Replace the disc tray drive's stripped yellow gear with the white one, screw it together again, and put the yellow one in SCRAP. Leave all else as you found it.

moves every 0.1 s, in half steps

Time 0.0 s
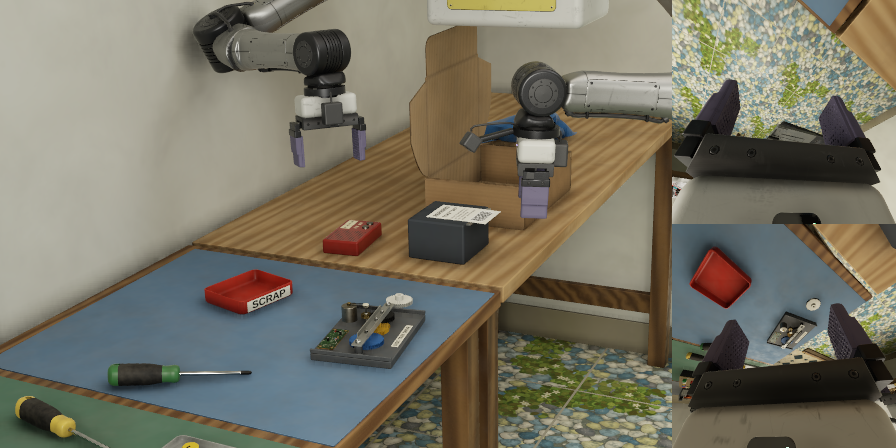C518 R489623710502600490596501528094e442580782 L566633664495600500513501599094e650591672

hold
hold
R500498500e499504498 L500498500e499506498
Re496510497 Le500512496
Re496516496 Le499516494
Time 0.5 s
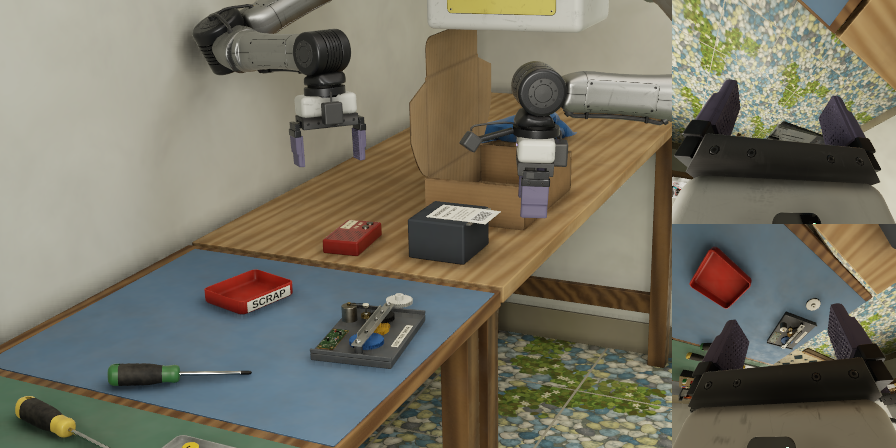C518 R489623710502600490596501528094e442581782 L566633664495600500513501599094e650592672

Re496518496 Le498520492
Re495520494 Le497522490
Re495522494 Le497524490
Re495524494 Le497526490
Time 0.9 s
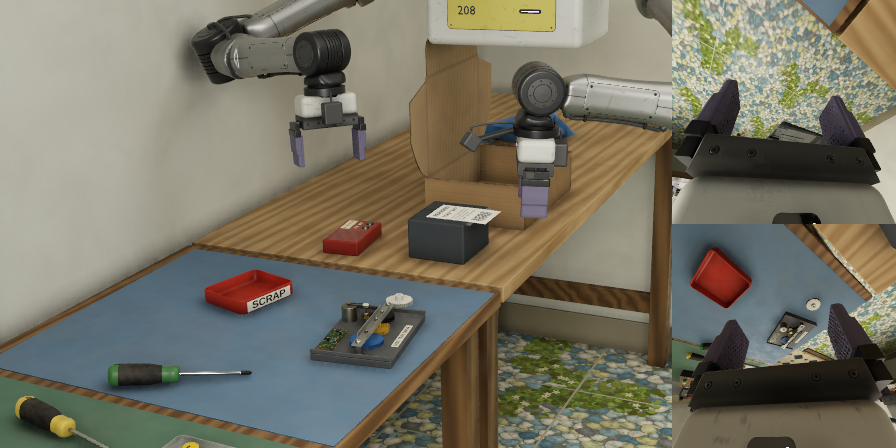C518 R489623710502600490596501528094e441586781 L566633664495600500513501599094e649597670

Re494522492 Le497526490
R500500500e496522493 L500500500e495524491
Re496520493 Le496520493
Re497514495 Le496516493
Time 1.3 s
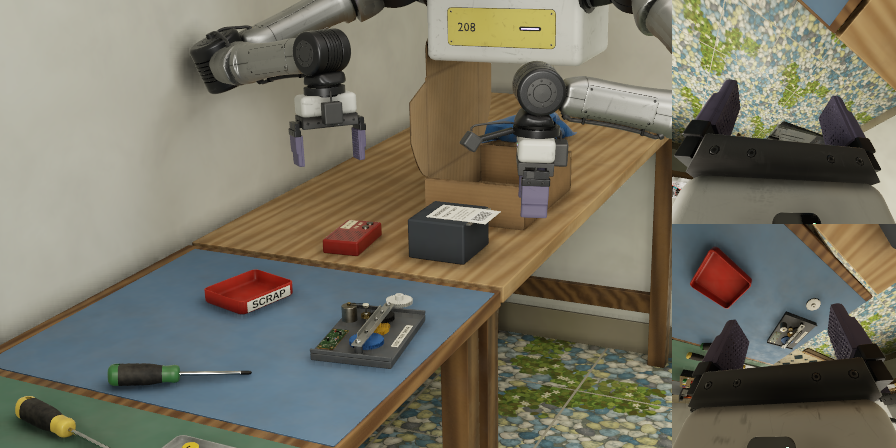C518 R489623710502600490596501528094e440590780 L566633664495600500513501599094e649602668

R500502500 L500502500
Re499506498 Le499506498
hold
hold
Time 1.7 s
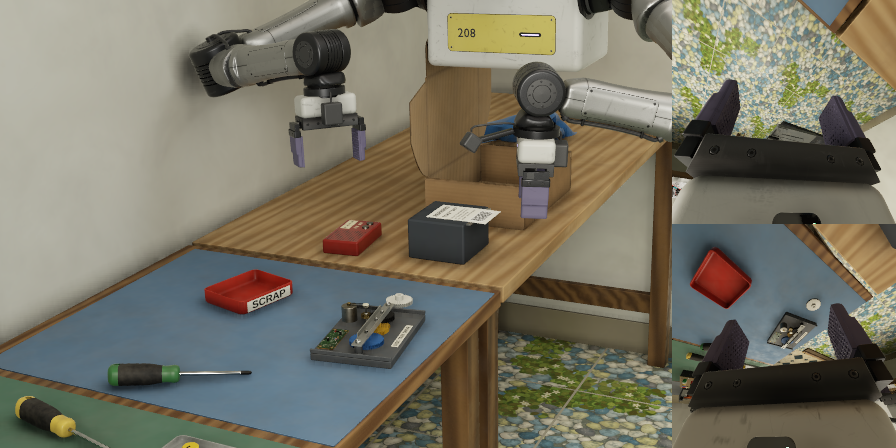C518 R489623710502600490596501528094e439592779 L566633664495600500513501599094e648604668

hold
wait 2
R503502496501498497500
R510504488500490496500
R518508478499482489500
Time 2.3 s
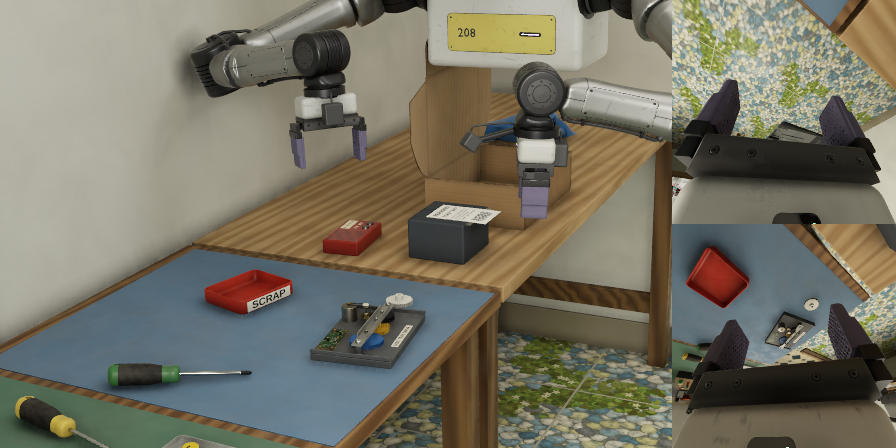C518 R490624709504599491595499531094e440592778 L566633664495600500513501599094e648603668

R528510466498474483500
R536512457498466479500
R544512446495460473500e519512461
R550512439492456471500e521510458
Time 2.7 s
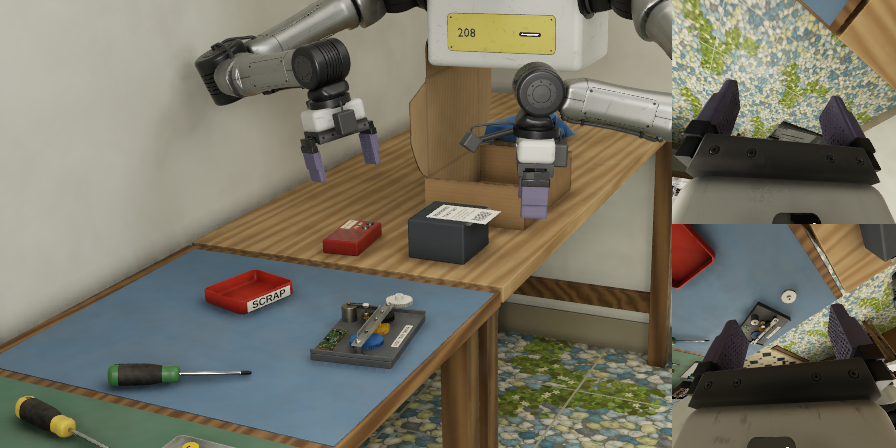C518 R497626701521597492584486552094e443595772 L566633664495600500513501599094e648604668

R554510434484454468500e527514455
R559508430478454466500e530516453
R559506425476456465500e532516452
R556500425472458467500e535514453
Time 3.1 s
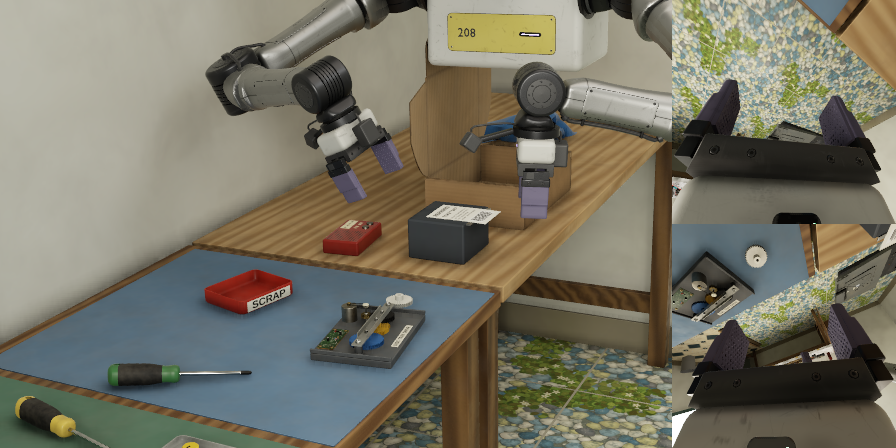C518 R509628686547588491557478579094e450598762 L566633664495600500513501599094e648604668

R552498426469464469500e534512456
R548498431466470472500e534514460
R543498438468476476500e532514466
R537496445469482480500e529510469
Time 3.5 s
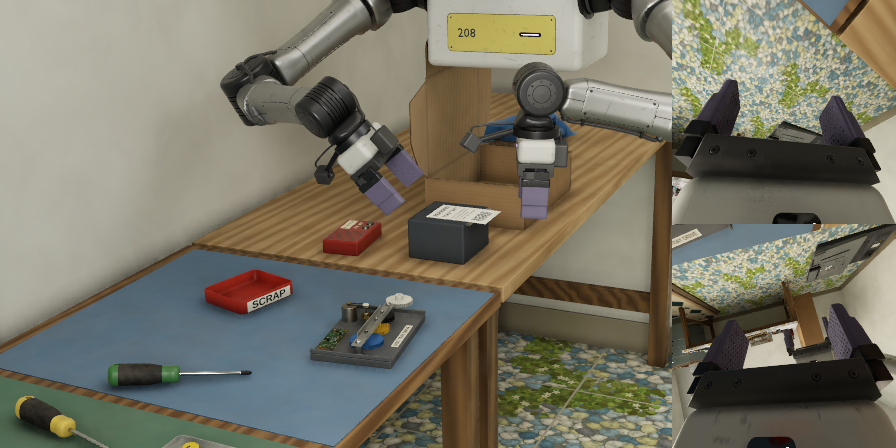C518 R520628672566574486533488594094e457600753 L566633664495600500513501599094e648604668

R528496454474486484500e524508477
R520498465480490488500e518506482
R513498478487496493500e512502487
R505498488
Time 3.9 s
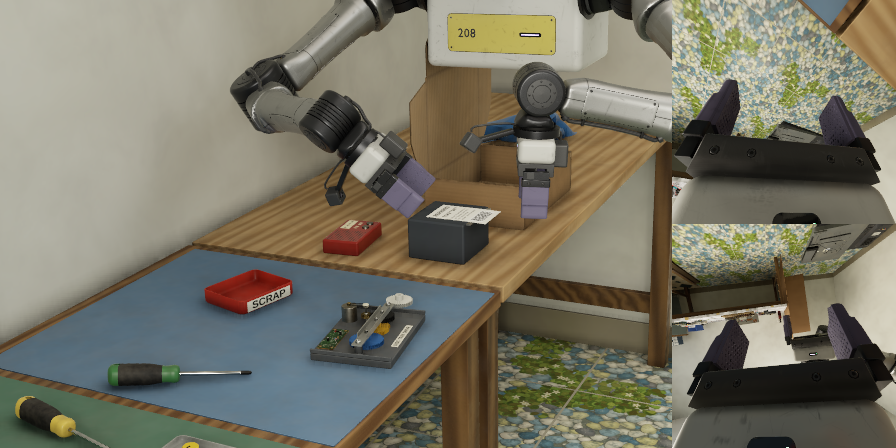C518 R524627664574565482525499597094e461601749 L566633664495600500513501599094e648604668

R501500497497500499500
hold
hold
hold
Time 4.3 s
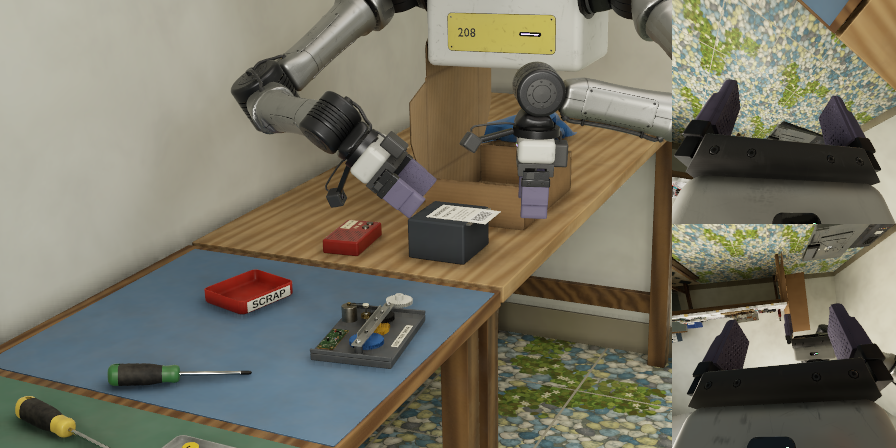C518 R525627664574564481525500597094e461602749 L566633664495600500513501599094e648603668

B503500497
B513500486
B528500472
B542501458
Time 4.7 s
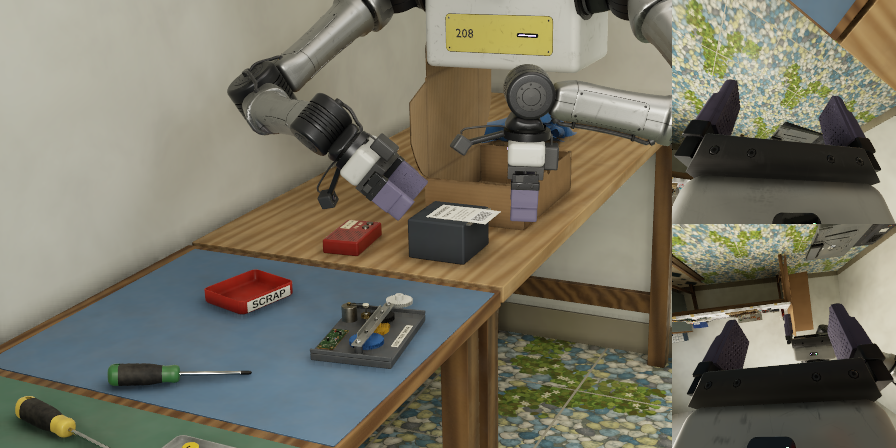C518 R518628662574564478529500596094e457602749 L560633661496600500517501599094e641603660

R491494491 B552503447
B559505440
B561507438
B559509439
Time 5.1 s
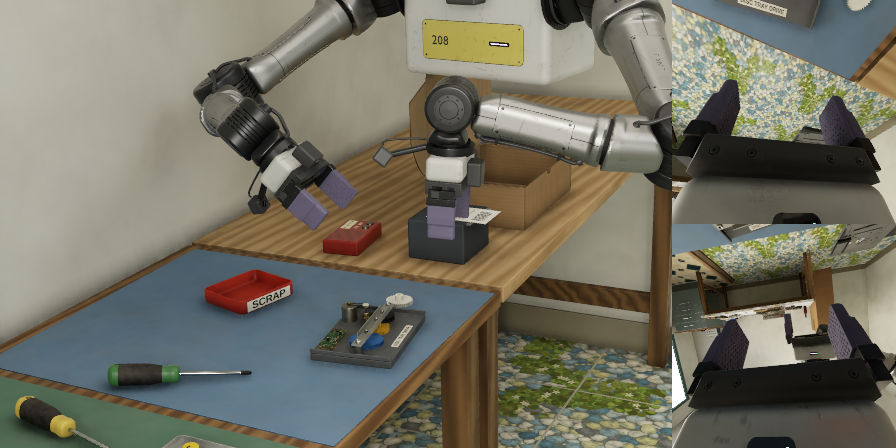C518 R487627652569564466544500590094e442602749 L528633644495600501533501594094e609603631

B552511446
B542511455
B529509468
B514505484
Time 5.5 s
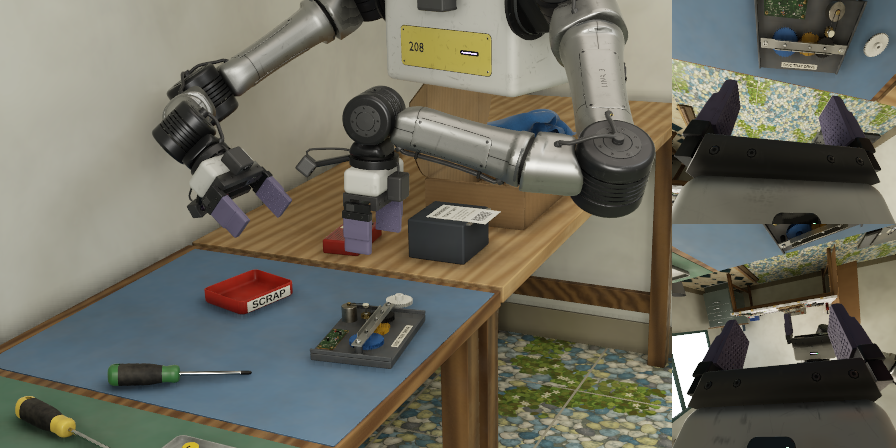C518 R463627646563564457556500583094e433602749 L503633633495600501545501589094e582603609

hold
hold
hold
hold
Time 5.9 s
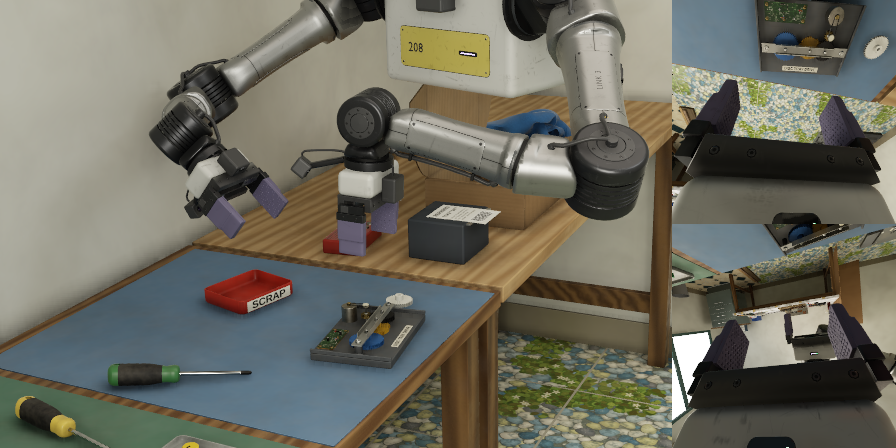C518 R463627647563564457557500582094e432602749 L502633634496600501546501589094e580603608

hold
hold
hold
hold
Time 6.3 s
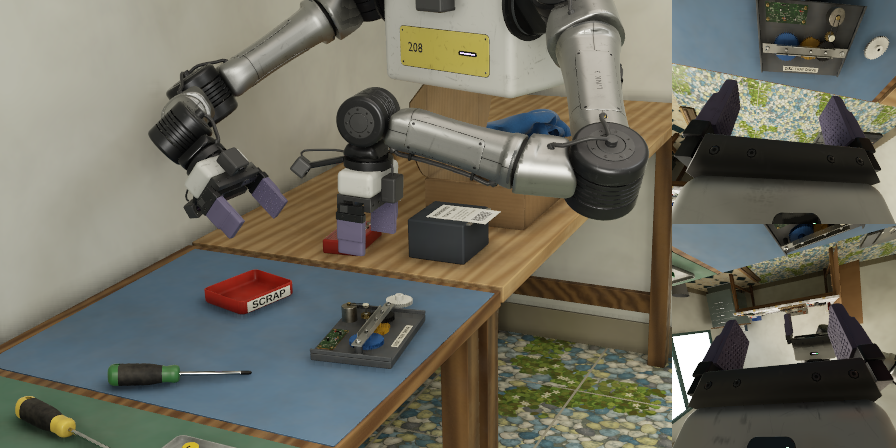C518 R463627647563564457557500582094e432602749 L502633633495600501546501589094e580603608

L493502499501500502500
L481506498504498503500
L465512497506494508500
L446520496508492512500e477508507
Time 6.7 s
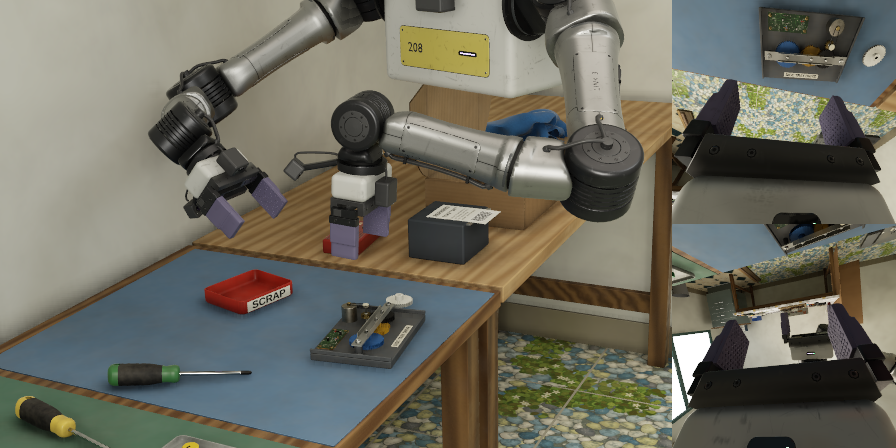C518 R463627647563564457557500582094e432602749 L498634633493600504544500590094e579605609

L429526493512490514500e466508508
L414530490514486518500e459510512
L401532490514484522500e454514516
L393536487513482525500e450514521
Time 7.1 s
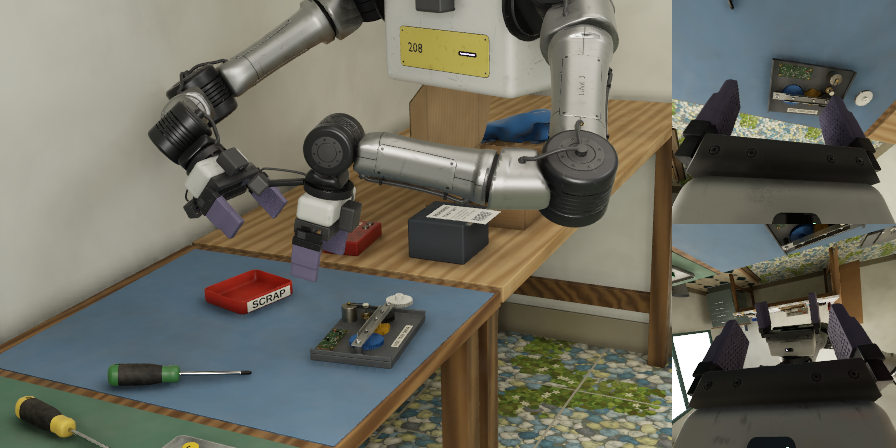C518 R463627647563564456557500582094e432602749 L481640631480597511536497593094e570607611

L388540483514480527500e446514523
L385544477512478528500e442514527
L386544475510478529500e441514530
L390542473506478530500e440510533
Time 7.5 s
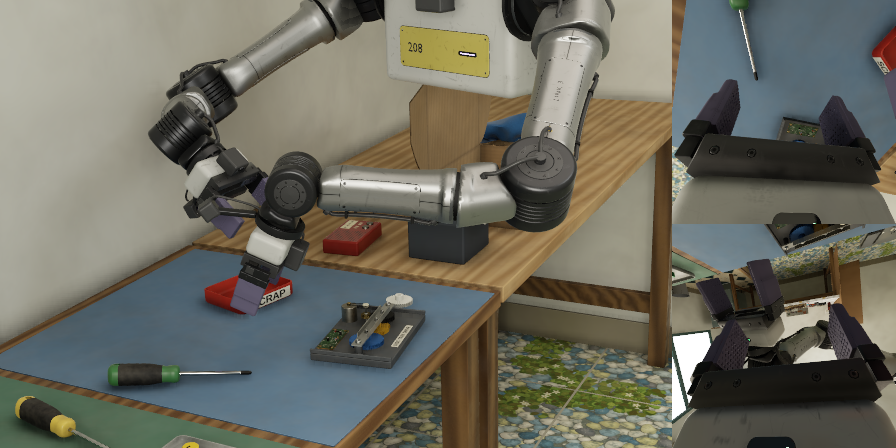C518 R463627647563564456557500582094e432602749 L457650626460590515523494597094e558609617

L398540471504478529500e443508533
L410538472502478526500e446508534
L418536472499480525500e448508535
L428532474497482524500e452504533
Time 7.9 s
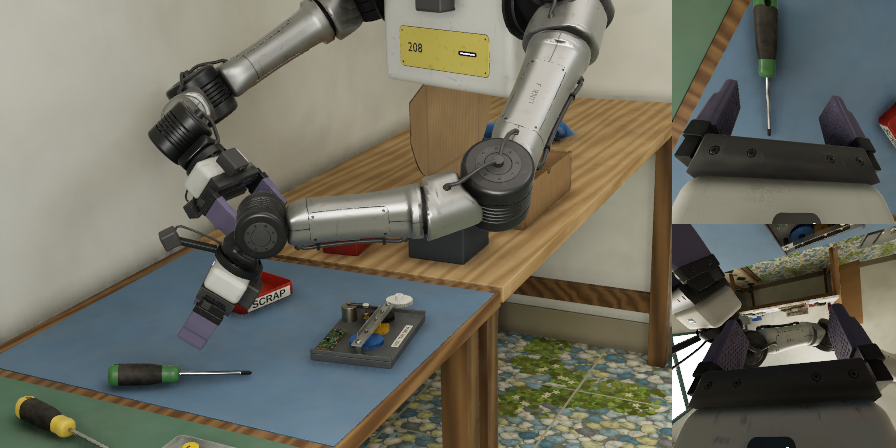C518 R463627647563564457557500582094e432602749 L438658620442581509509495599094e546611624

L441528476497484520500e457502531
L453524479495486516500e464502527
L464518482496488513500e471502523
L475512486496490511500e478500518
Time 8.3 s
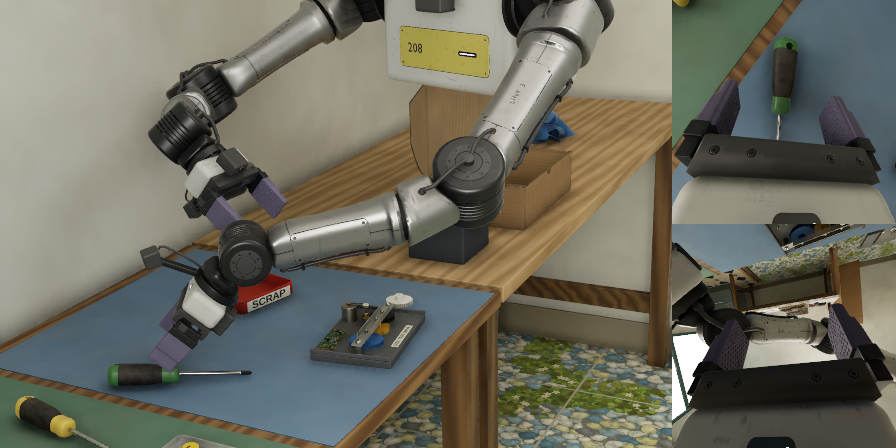C518 R463627647563564457557500582094e432602749 L427663616432573501499498600094e537611630

L484508490497494508500
L491504496
L496502497498498501500
hold
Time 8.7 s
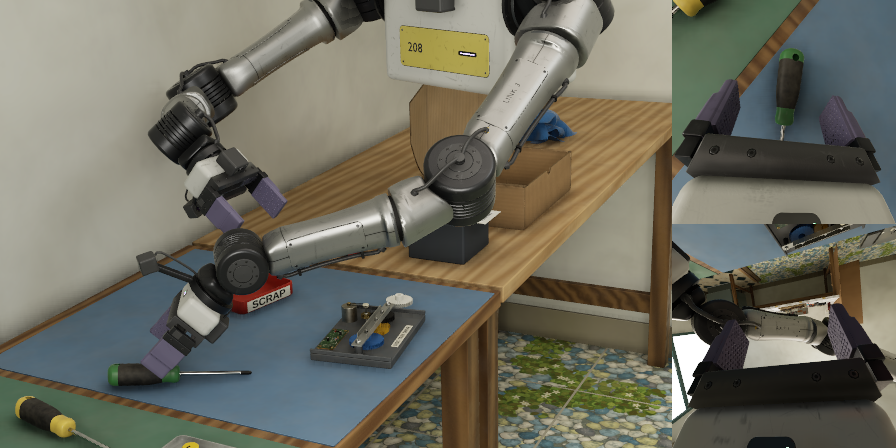C518 R463627647563564457557500582094e432602749 L425664614429571497496500600094e535611632

hold
L501500502500500500460
L503498501500500500460
L504498503500500500460
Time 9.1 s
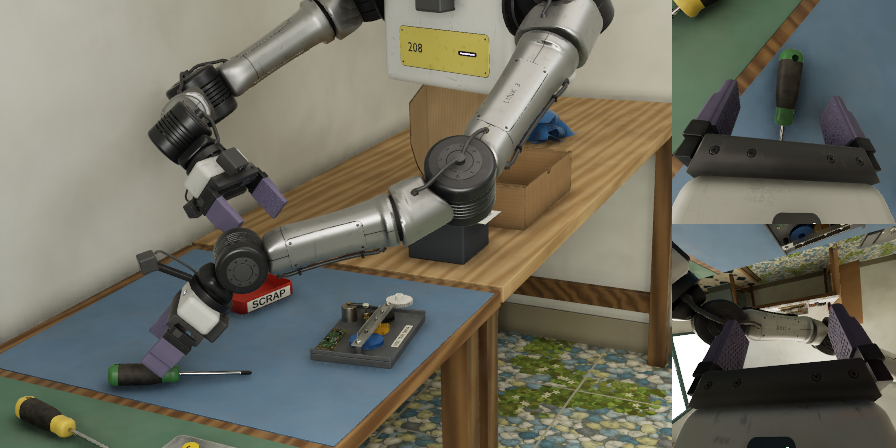C518 R463627647563564457557500582094e432602749 L425664614429571497496500600094e536611632

L502496504
L503496505500498500500
L504496507500498500460
L503504505
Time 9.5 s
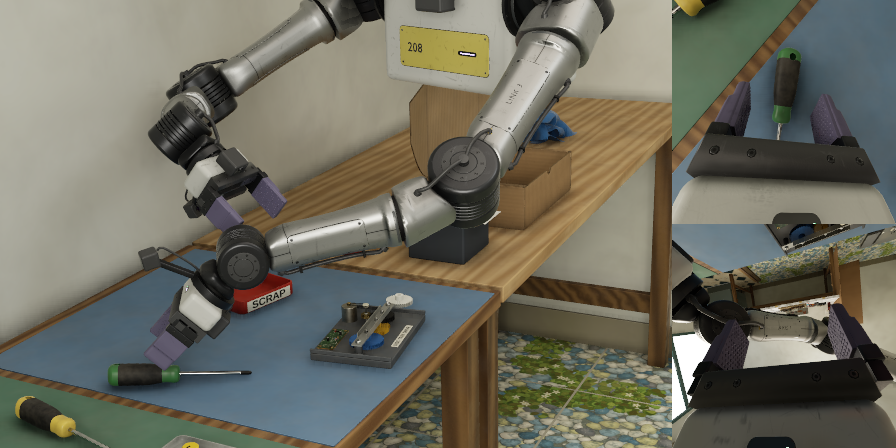C518 R463627647563564457557500582094e432602749 L426663615429571496495500600066e537612631

L503514505
L500526504
L501536502
L500536500
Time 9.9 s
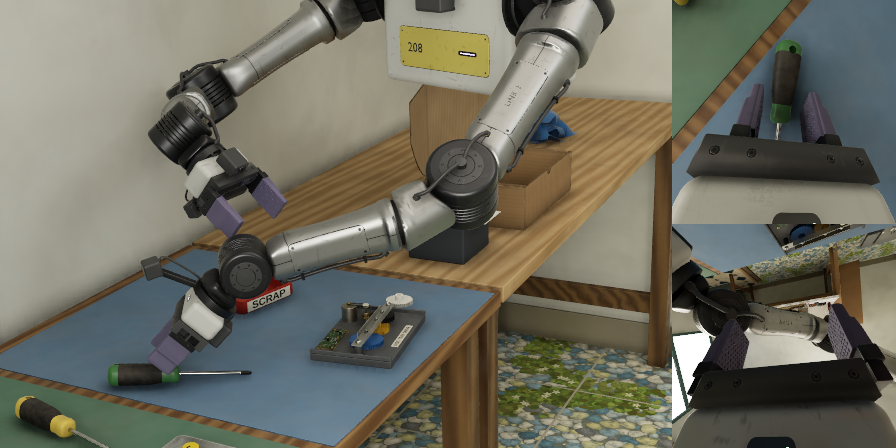C518 R463627647563564457557500582094e432602749 L426668616429571497495500600044e536613633

L500526500500498500500
L500512500
hold
hold
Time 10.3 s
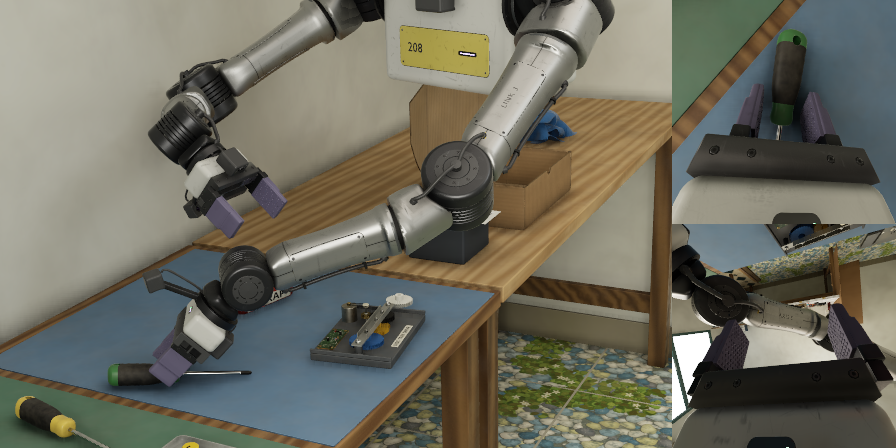C518 R463627647563564457557500582094e432602749 L426671616429571496494500600044e535614635

L500500500500500500460
L500500500500500500460
L500500500500500500460
hold
L500500500500500500460
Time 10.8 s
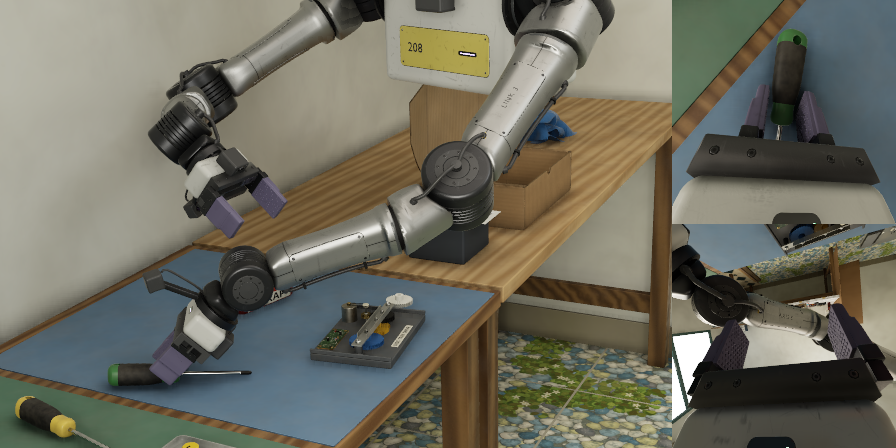C518 R463627647563564456557500582094e432602749 L426671616429571496494500600029e535614635

L500500500500500500466
hold
hold
L500494500
L500484500
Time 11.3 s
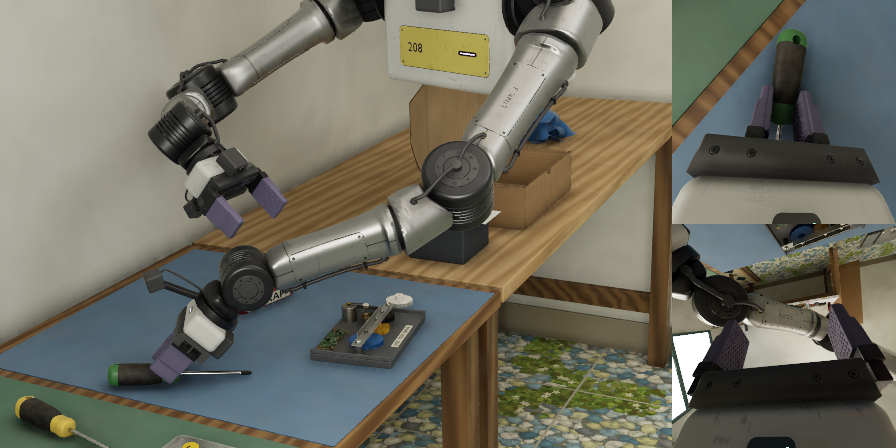C518 R463627647563564457557500582094e432602749 L426671616430571496494500600026e535614635

L500468500
L499456498
L500454500
L500462500
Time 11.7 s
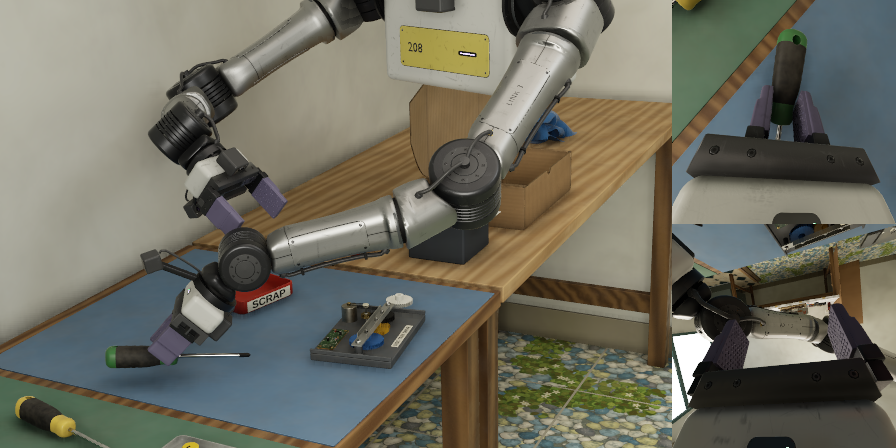C518 R463627647563564456557500582094e432602749 L426663616430571496494500600026e537612631

L500476500
L500488500
hold
hold
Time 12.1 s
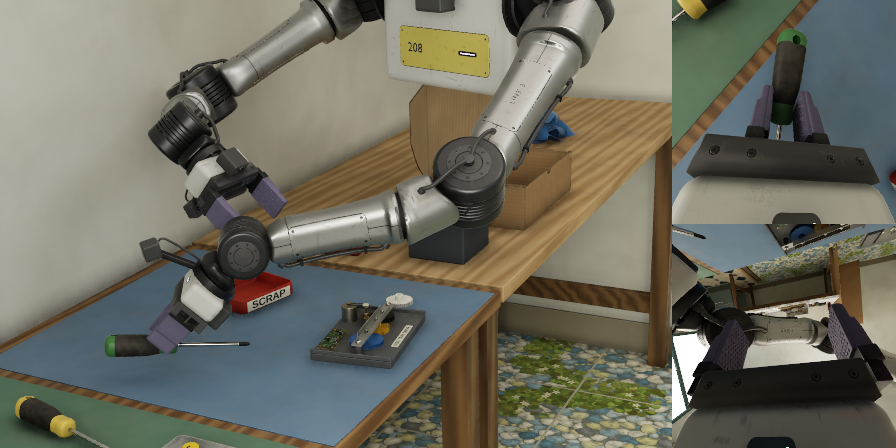C518 R463627647563564456557500582094e432602749 L426660616430571496494500600026e538611629

hold
R501500497500500500460 L510496502502504504500
R500500496500500500460 L522492504503510510500
R502502490500500500460 L544486507505516518500
